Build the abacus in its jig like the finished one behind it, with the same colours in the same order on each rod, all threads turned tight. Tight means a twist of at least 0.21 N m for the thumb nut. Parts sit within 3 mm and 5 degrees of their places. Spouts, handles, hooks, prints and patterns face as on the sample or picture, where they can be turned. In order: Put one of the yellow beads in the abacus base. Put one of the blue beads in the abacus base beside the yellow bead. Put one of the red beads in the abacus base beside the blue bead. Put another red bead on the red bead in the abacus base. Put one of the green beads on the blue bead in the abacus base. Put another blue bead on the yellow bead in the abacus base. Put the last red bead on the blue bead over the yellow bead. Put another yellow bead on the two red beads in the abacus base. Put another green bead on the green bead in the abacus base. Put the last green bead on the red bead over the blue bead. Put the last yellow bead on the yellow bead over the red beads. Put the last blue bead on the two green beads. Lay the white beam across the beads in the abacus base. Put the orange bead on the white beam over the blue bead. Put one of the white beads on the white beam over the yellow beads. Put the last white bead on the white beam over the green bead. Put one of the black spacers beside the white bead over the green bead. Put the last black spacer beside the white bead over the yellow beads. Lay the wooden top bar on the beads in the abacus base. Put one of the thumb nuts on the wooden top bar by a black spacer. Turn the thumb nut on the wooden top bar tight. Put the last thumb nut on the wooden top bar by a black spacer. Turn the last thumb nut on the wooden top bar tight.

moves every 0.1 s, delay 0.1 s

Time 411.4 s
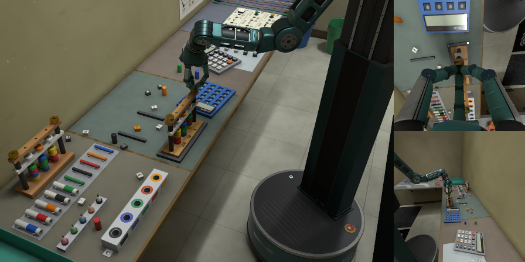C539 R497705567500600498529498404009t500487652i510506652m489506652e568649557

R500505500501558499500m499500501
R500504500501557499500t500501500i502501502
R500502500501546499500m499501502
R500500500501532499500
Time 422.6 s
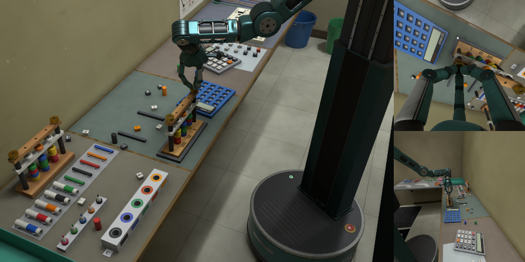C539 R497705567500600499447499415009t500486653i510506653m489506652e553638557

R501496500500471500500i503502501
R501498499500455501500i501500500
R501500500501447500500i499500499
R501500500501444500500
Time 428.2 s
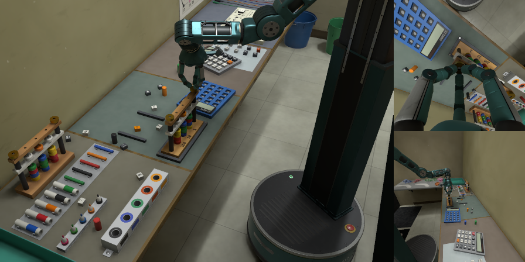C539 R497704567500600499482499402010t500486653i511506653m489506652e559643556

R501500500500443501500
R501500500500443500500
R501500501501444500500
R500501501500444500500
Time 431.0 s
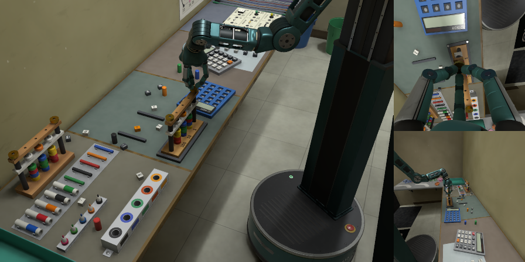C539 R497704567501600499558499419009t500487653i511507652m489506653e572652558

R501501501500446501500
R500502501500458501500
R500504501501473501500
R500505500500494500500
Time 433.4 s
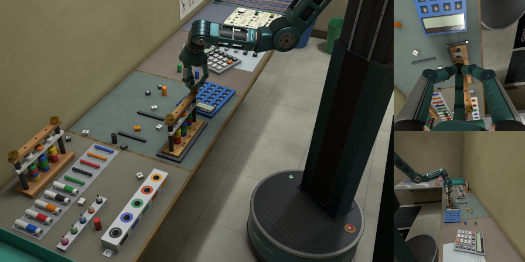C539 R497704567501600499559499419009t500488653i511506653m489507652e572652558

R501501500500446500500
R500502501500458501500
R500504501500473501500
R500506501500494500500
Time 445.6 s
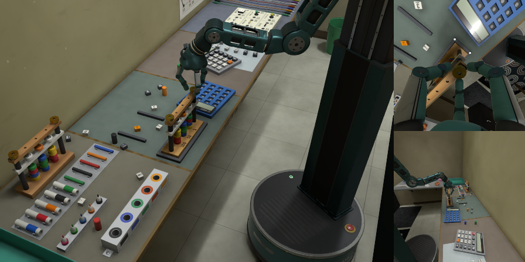C539 R497709567500600500597500478036t500474653i523513653m477513653e580656562

Rt500506500
Rt500506500i495497500m505497500
Rt500502499i498499499m502499499
Rt500509495i488493494m511493494
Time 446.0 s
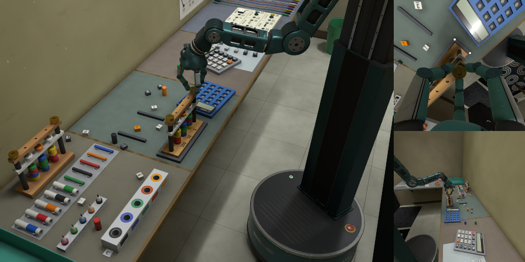C539 R497709567500600500597500478026t500479653i519511653m482511653e580656562

Rt500517491i479488487m521488487
Rt500520490i475486485m524486485
Rt500522488i473485482m526485482
Rm527484482
Ri473485482
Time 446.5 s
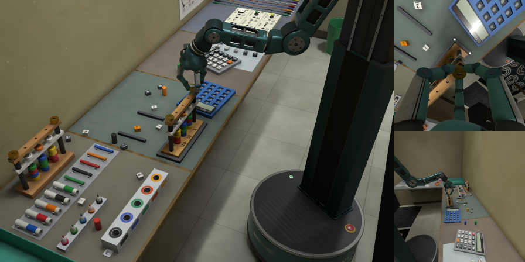C539 R497709567500600500597500478022t500481652i517510652m483510652e580656562

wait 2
R500499500500508500500
R500500499500518500500m528484481
R501500499500533500500
R501500499500543500500t500519491i476487485m525486484
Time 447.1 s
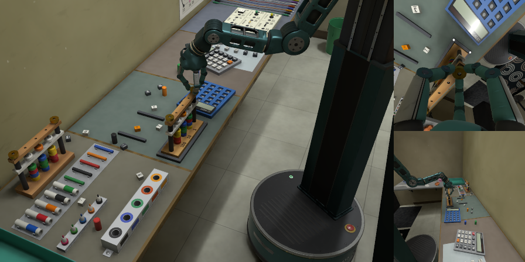C539 R497709567500600500592499462022t500481652i517510652m483510652e579655561

R500500500500539500500t500521489i473485482m528484481
R500500500501528500500t500523487i471484480m530483479
R500499500501514499500
R500499500500505499500
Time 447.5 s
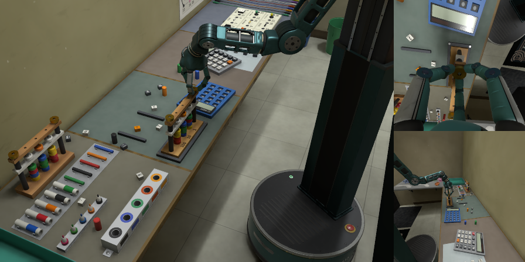C539 R497709567500600500564500423022t500482652i517510652m483510652e574653559

hold
hold
hold
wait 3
R501499500500521500500
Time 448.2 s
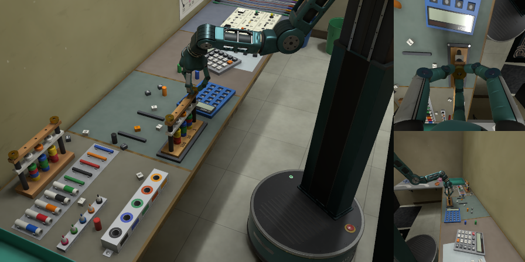C539 R497709567501600499563499422022t500482651i516510652m483510652e574653559

R501499500500538500500
R500499500501531500500t500520489i473486482m528484481
R500499500501513500500t500516493i479489488m522487487
Rt500518491i476488485m525485484
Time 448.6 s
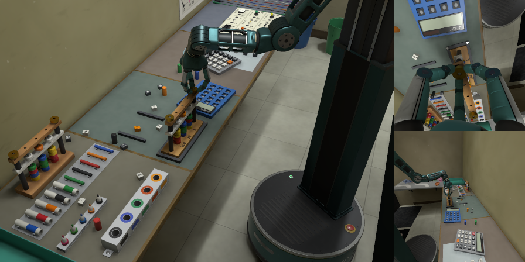C539 R497709567500600500531499405022t500482651i517510652m483510652e568650557

Rt500521489i473486482m528484481
Rt500523487i470485479m530482478
Ri471485479
R500499500500503500500i471485479
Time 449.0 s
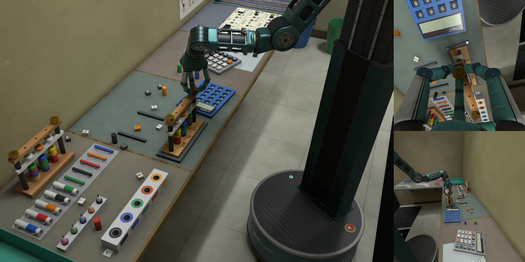C539 R497709567500600500531500405022t500482652i516510652m483510652e568650557

R500499500500520500500i471485479
R500499500500536500500i471485479
R500499500500530500500i471485480
Ri471485480
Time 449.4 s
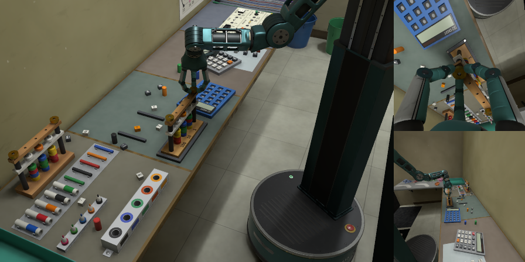C539 R497709567500600500497500400022t500482652i516509651m483510652e562646556

Ri471485480
Ri470485480
Ri470485480
Ri470485480
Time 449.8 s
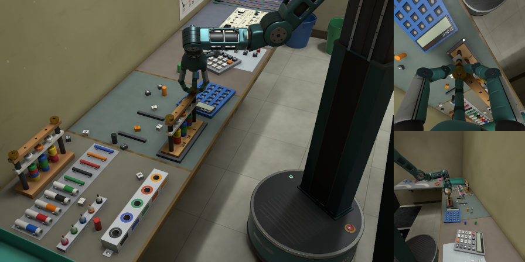C539 R497709567500600499496499400022t500482652i516509652m483510652e562645556

R499499500500504500500i470485479
R499499500500521500500i470485479
R500499500500537500500i470485479
R500499500500530500500i470485479
R500499500500514499500i470486480
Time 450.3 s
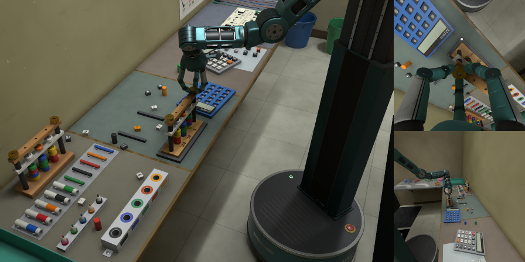C539 R497709567499600499464499407022t500481652i516509652m483510652e556640557

Ri470486480
R501499500500501500500i470486480
Ri470486480
Ri470486480
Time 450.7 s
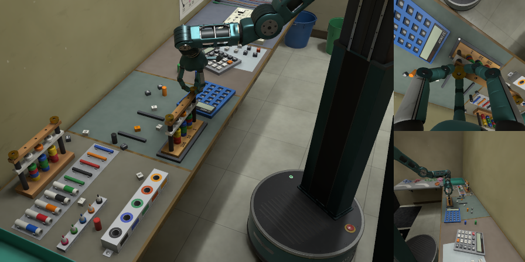C539 R497709567500600500460500408022t500481652i516509652m483510652e555639557

Rt500518491i477489486m524486485
Rt500506497i492496496m509495496
Rt500499500i501500500m499500500
Rt500499500
R500499501t500499500i501501500m498501500
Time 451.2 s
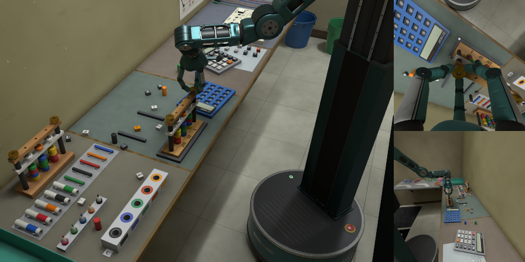C539 R497709567500600500460500409026t500479652i518511652m481511652e555639557

Rt500498500i501501500m498501500
Rt500497499i502501499m497502499
Ri502501499
Rm499501500
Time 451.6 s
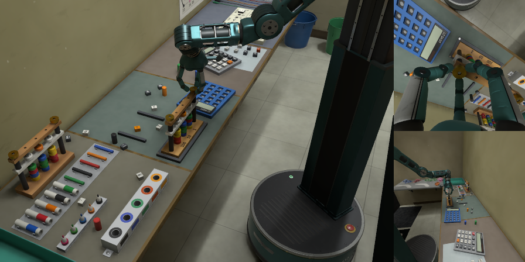C539 R497709568500600500459500409031t500476651i520512652m479512651e555639557

Rt500499500
Rt500499501i501501501m499500501
Rt500499501
R500500500500498500500t500499501i501501501
R500499500500492500500
R500498499500483500500t500499500
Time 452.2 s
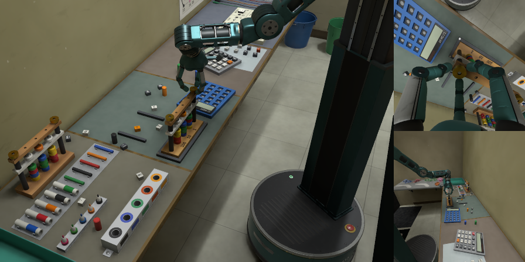C539 R497709568500600500463500407035t500474652i522513652m478513652e556640557

R500498499500468500500
R501499500500455500500
R501499501500449500500
R501499500500450500500
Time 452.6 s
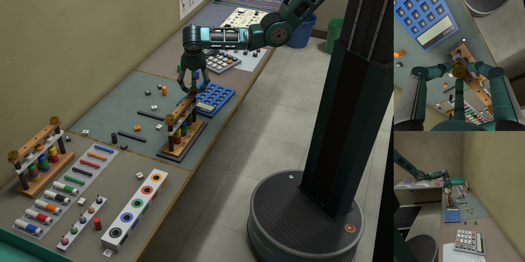C539 R497708567501600499518499402035t500474652i522513652m478513652e566648557

R500500501500460500500
R500501501500473501500
R500501500500487501500
R500501499500496500500
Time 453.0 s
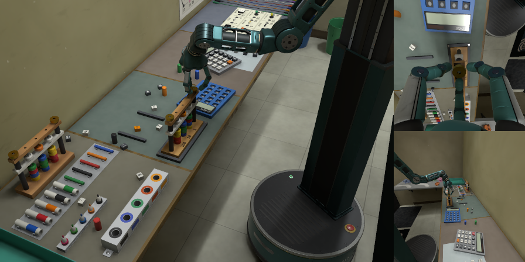C539 R497708568500600500557500418035t500474652i522513652m478513652e573652558

R500501499
R500501500
hold
hold
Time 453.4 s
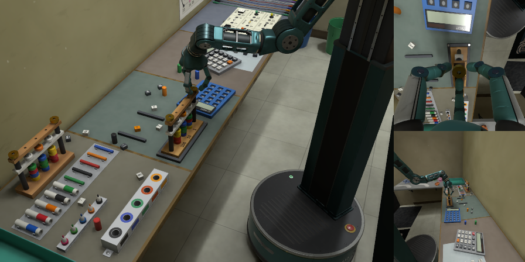C539 R497708567501600500557499418035t500474652i522513652m478513652e573652558

hold
Rt500505500i496498500m504498500
Rt500510500
Rt500505500i496497500m504498500
Rt500499500i496497500m504498500
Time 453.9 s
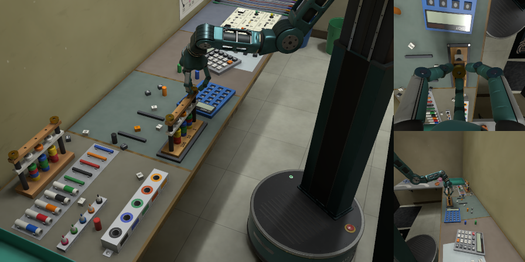C539 R497708568501600500557499418027t500479653i519511653m481511652e573652558

Rt500498499i496497500m504498500
Rt500511496i489494495m511494495
Rt500521491i478487486m522487486
Rt500528486i470483477m530482477
hold
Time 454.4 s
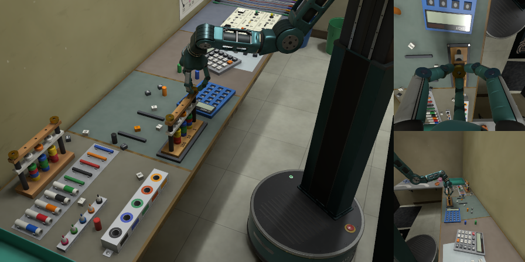C539 R497709568501600500557499418023t500480652i516509652m483510652e573652558

Ri472484479
Rt500524487i472484480m529484480
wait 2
R500500500500505500500
R500500500500512500500i472485481m529484480
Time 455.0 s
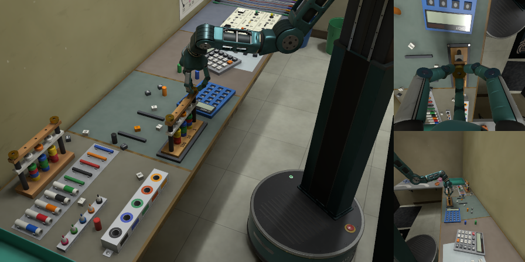C539 R497709567500600500557499418022t500481652i516509652m483510652e573652558

R500500500500520500500
R500500500500525500500t500523487i472486481m529484480
R499500500500524500500i473486481m529484480
R499500500500519500500i473486481m529484480
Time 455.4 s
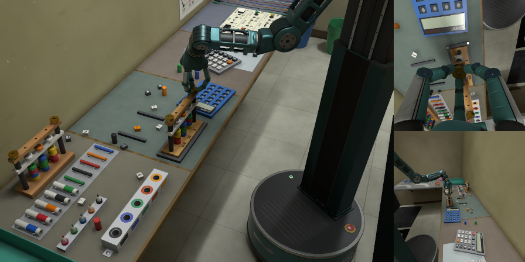C539 R497709567500600499532499405022t500482652i516509652m482510652e568650557

R499500500500511500500i472486481m530484480
Rt500524487i472486481m530484479
Ri472486481m531484479
Ri472486481m531484479
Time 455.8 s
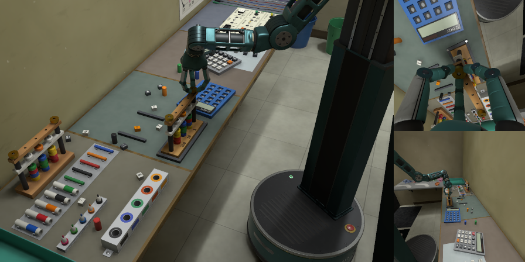C539 R497709567500600499520499402022t500482652i516509651m482511652e567649557

R500500500500504499500i472487481m531484479
R500500500500522499500i472487481m531484479
R499500500500537500500i471487481m531484479
R499500500501531500500i471487481m531484478
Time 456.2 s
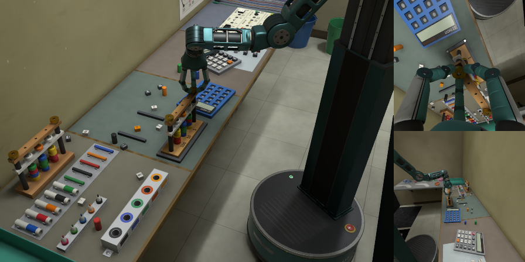C539 R497709567500600499495499400022t500481652i516509651m482510652e562645556

Ri471488481m531484478
R501500501500504499500t500526485i471488481m530485479
Ri471488482m530485480
Ri471488482m530485480
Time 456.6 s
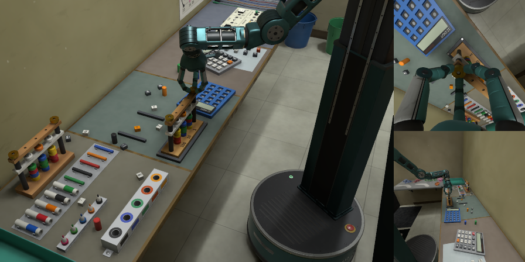C539 R497709567500600500484500401022t500480652i516509651m483510651e559643556

Ri471488482m530485480
Rt500521489i478491487m523489486
Rt500507497i492497496m508496496
Rt500499500i501500500m499500500
Rt500499500m499501500
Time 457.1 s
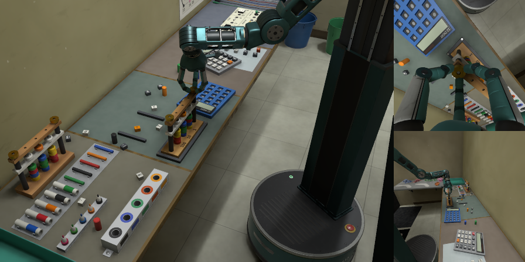C539 R497709567500600500484500401024t500479652i517510652m482510652e559643556

Rt500498500i501501500m499501500
Rt500498500i501501500m499501500
Rt500494500i505503500m496502500
Rt500489500i511506500m489506500
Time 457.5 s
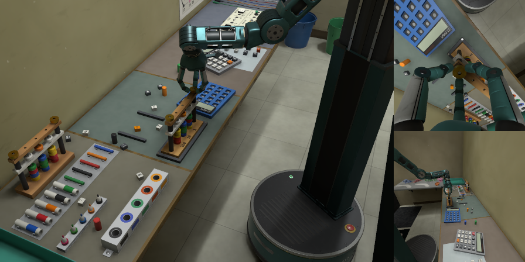C539 R497709567500600499483500402030t500476653i519511652m479512652e559643556

Rt500488500i513507500m488507500
Ri509505500m492505500
hold
hold
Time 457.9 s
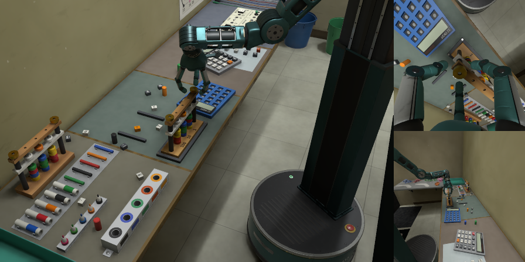C539 R497709567500600499483500402055t500464653i531518652m469518652e559643556

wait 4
R500499500
R500492500500497500500
R501484500500493500500
R506475497500489501500
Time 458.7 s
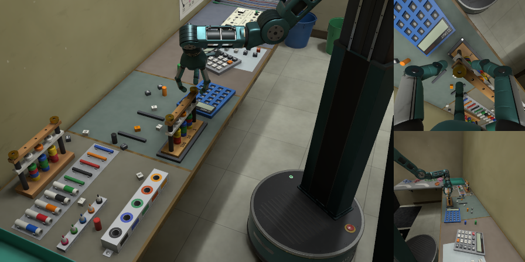C539 R497706567500600500487500401055t500464653i531518652m469518652e561644556

R512470494500486500500
R520466491500484500500
R524465490500484500500
R522471490500487500500
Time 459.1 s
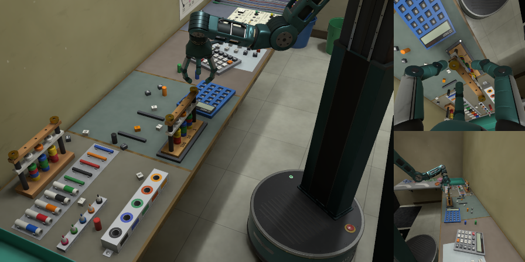C539 R504692564499600499508500400055t500464653i531518652m469518652e569650555

R516478493500490499500
R509488496
hold
R500500500500500500500
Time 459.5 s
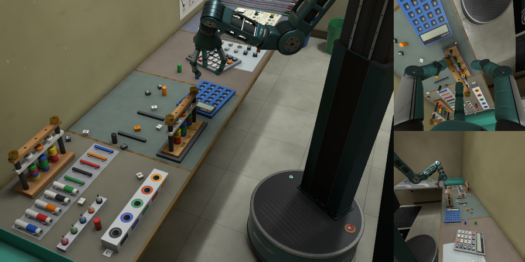C539 R509686562500600500517500401055t500464653i531518652m469518652e573652555

hold
hold
hold
hold
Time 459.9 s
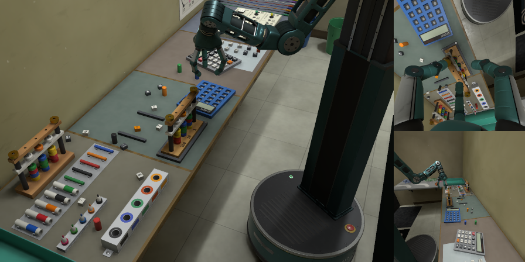C539 R509686562500600500517500401055t500464653i531518652m469518652e573652555

hold
hold
hold
hold
